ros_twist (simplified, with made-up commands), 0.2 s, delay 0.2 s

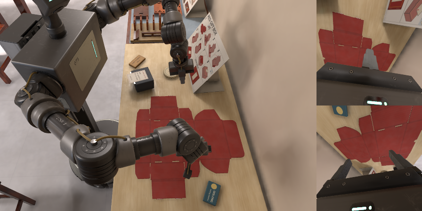R 639 -225 220, 5 40 -92, -97 -21 -14, 110. L 542 127 221, 15 4 -99, 95 26 15, 0. Base. Camera 595 -601 1028, -14 56 -82, 97 23 0

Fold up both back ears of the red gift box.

right_twist: {linear: {x: 0.006, y: -0.010, z: -0.026}, angular: {x: -0.07, y: 0.01, z: 0.02}}
right_gripper: {position: 0.110}
left_twist: {linear: {x: 0.001, y: 0.003, z: -0.037}, angular: {x: 0.00, y: 0.04, z: -0.02}}
left_gripper: {position: 0.000}
cmd_vel: {linear: {x: 0.000, y: 0.000}, angular: {z: 0.00}}
